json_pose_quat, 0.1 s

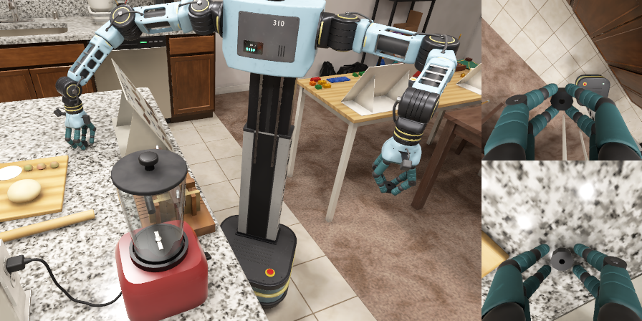R 322 -635 19, 0 1 -100, -100 0 0, 34, tips 18 -25 131, 19 25 131, -19 25 131, -19 -25 131. L 473 418 206, 0 0 -100, -2 -100 0, 10, tips 19 13 130, 19 -13 130, -19 -12 130, -19 13 130. Base. Camera 1245 227 729, -80 -21 -56, -28 96 5
{"right": {"position": [0.322, -0.635, 0.019], "rotation": [0.002, -0.708, 0.707, 0.004], "gripper": 0.034, "thumb": [0.018, -0.025, 0.131], "index": [0.019, 0.025, 0.131], "middle": [-0.019, 0.025, 0.131], "ring": [-0.019, -0.025, 0.131]}, "left": {"position": [0.473, 0.418, 0.206], "rotation": [0.002, -1.000, 0.009, 0.001], "gripper": 0.010, "thumb": [0.019, 0.013, 0.130], "index": [0.019, -0.013, 0.130], "middle": [-0.019, -0.012, 0.130], "ring": [-0.019, 0.013, 0.130]}, "base": [0.000, 0.000, 0.000]}

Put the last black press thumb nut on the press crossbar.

{"right": {"position": [0.322, -0.636, 0.018], "rotation": [0.001, -0.708, 0.706, 0.000], "gripper": 0.032, "thumb": [0.018, -0.023, 0.131], "index": [0.019, 0.022, 0.131], "middle": [-0.019, 0.022, 0.131], "ring": [-0.019, -0.022, 0.131]}, "left": {"position": [0.472, 0.418, 0.206], "gripper": 0.000, "thumb": [0.018, 0.010, 0.130], "index": [0.020, -0.010, 0.129], "middle": [-0.018, -0.006, 0.128], "ring": [-0.018, 0.008, 0.128]}}
